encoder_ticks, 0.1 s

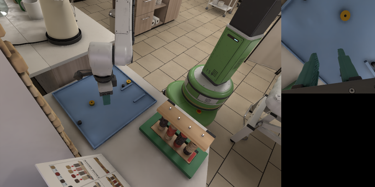R joints 23 93 -123 90 94 -57 -103, 891 97 831, -1 0 -100, -20 -98 0, 39. Torso joints 431. Base. Camera 1004 497 1366, -38 -52 -77, -88 47 11
2307,3108,650,3076,3118,1398,874,39,431,0,0,2048

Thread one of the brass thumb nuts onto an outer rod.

2314,3073,640,2986,3129,1406,680,39,432,0,0,2048
